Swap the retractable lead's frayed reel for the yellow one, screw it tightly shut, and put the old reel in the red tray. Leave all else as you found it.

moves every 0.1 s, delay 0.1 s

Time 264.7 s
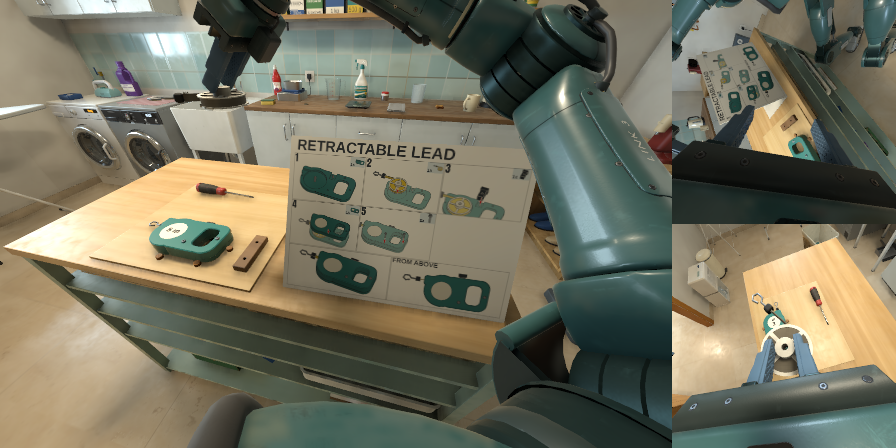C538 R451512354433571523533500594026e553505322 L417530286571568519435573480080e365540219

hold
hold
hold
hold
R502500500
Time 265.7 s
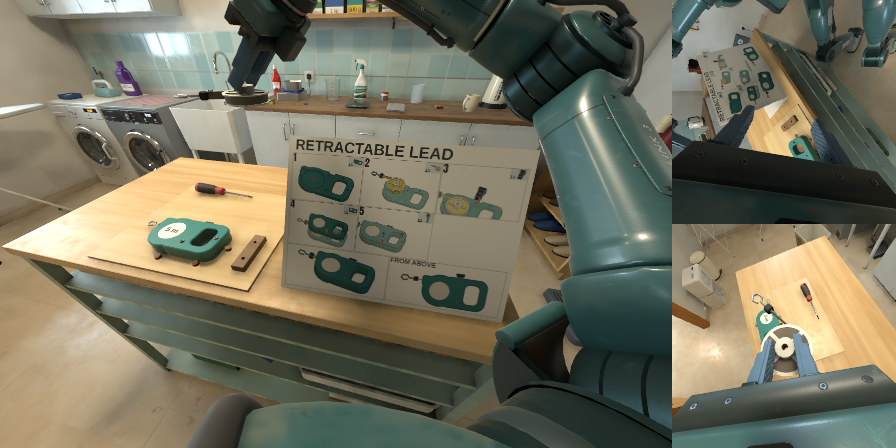C538 R462512357435571527537499593026e560506322 L417531286571568519435573480080e365540219

R552499518499507500500
R553499518500507499500
R554499518500507499500
R554499518500507500500e531507489
R553499518500507500500e529506488
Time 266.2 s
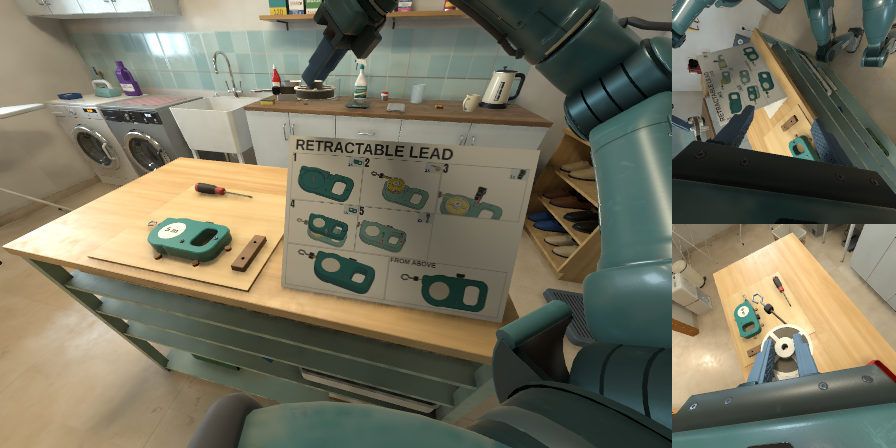C538 R494511368439571535550500587026e583512317 L417531286571568519435573480080e365540219

R553499518499507499500
R553499518499507499500
R553500518500506500500
R554500518500506500500
R554500518500507500500
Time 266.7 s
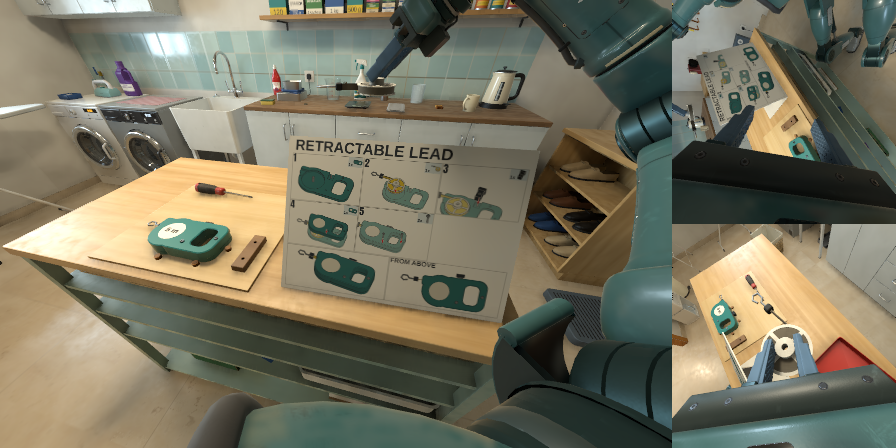C538 R523511378444571542560501580026e595518311 L417531286571568519435573480080e365540219

R553499518500507499500
R553500518500506499500
R553500518500506500500e510502491
R554500518500506500500
R554500518500507500500
